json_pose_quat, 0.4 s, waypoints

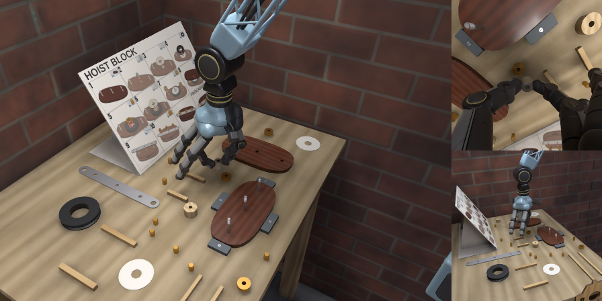R 708 148 65, 1 0 -100, 42 91 1, 15, tips 0 -20 176, 30 107 170, 0 18 178, -30 107 170. Camera 160 644 688, 56 -54 -63, -68 -73 2
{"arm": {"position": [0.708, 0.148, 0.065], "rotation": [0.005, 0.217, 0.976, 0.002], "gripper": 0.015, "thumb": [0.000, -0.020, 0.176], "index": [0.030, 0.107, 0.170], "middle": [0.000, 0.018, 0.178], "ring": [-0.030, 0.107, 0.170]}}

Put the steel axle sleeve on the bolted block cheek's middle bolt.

{"arm": {"position": [0.630, 0.170, 0.093], "rotation": [0.004, 0.351, 0.936, 0.002], "gripper": 0.000, "thumb": [0.000, -0.012, 0.173], "index": [0.030, 0.099, 0.175], "middle": [0.000, 0.006, 0.174], "ring": [-0.030, 0.099, 0.175]}}
